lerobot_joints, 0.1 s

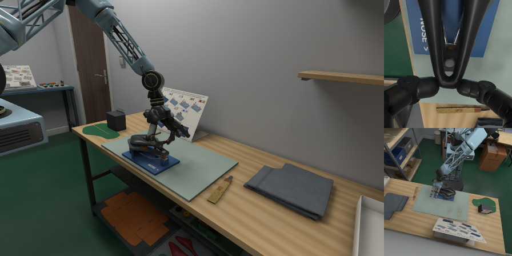R joints -25 51 -50 122 51 28 -51, 568 -208 129, -4 -25 -97, 99 -13 -1, 21, tips 0 -24 158, 30 121 161, 0 21 161, -30 122 159. Torso joints 583. Base. Camera -36 -726 514, 79 50 -36, 55 -84 4
{"j1.pos": -25.1, "j2.pos": 50.8, "j3.pos": -49.6, "j4.pos": 122.3, "j5.pos": 51.2, "j6.pos": 28.4, "j7.pos": -51.3, "grip.pos": 14, "thumb_x.pos": 0.0, "thumb_y.pos": -23.5, "thumb_z.pos": 158.4, "index_x.pos": 30.3, "index_y.pos": 120.7, "index_z.pos": 160.6, "middle_x.pos": 0.0, "middle_y.pos": 21.2, "middle_z.pos": 160.8, "ring_x.pos": -30.3, "ring_y.pos": 122.3, "ring_z.pos": 158.8, "t1.pos": 583.2, "forward.pos": 0.0, "left.pos": 0.0, "turn_left.pos": 0.0}

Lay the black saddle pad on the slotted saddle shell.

{"j1.pos": -16.8, "j2.pos": 50.3, "j3.pos": -44.9, "j4.pos": 121.0, "j5.pos": 58.8, "j6.pos": 32.4, "j7.pos": -62.4, "grip.pos": 4, "thumb_x.pos": 0.0, "thumb_y.pos": -21.8, "thumb_z.pos": 157.7, "index_x.pos": 30.3, "index_y.pos": 123.0, "index_z.pos": 158.5, "middle_x.pos": 0.0, "middle_y.pos": 18.3, "middle_z.pos": 159.6, "ring_x.pos": -30.3, "ring_y.pos": 122.3, "ring_z.pos": 158.7, "t1.pos": 583.5, "forward.pos": 0.2, "left.pos": 0.0, "turn_left.pos": 0.0}
